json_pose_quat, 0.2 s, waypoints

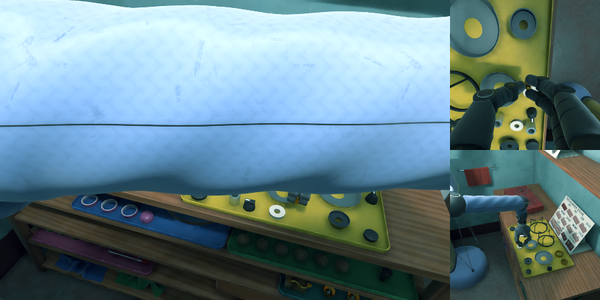R 637 -586 84, 0 1 -100, -100 3 0, 0, tips 0 -11 176, 15 10 178, -15 12 178. Base. Camera 13 -562 677, 75 24 -61, 33 -94 5
{"arm": {"position": [0.637, -0.586, 0.084], "rotation": [0.002, -0.698, 0.716, 0.003], "gripper": 0.000, "thumb": [0.000, -0.011, 0.176], "index": [0.015, 0.010, 0.178], "middle": [-0.015, 0.012, 0.178]}, "base": [0.000, 0.000, 0.000]}

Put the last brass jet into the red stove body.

{"arm": {"position": [0.645, -0.559, 0.102], "rotation": [0.001, -0.740, 0.673, 0.003], "thumb": [0.000, -0.007, 0.175], "index": [0.015, 0.006, 0.176], "middle": [-0.015, 0.009, 0.176]}}
